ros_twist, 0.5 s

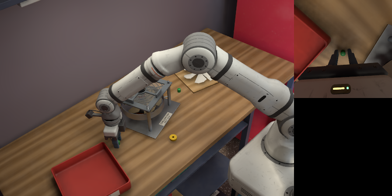R 540 408 14, 0 0 -100, 65 -76 0, 30. Camera -188 773 941, 60 -44 -66, -66 -75 -9

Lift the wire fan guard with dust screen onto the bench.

twist: {linear: {x: 0.000, y: 0.000, z: 0.074}, angular: {x: 0.00, y: -0.01, z: 0.06}}
gripper: {position: 0.046}
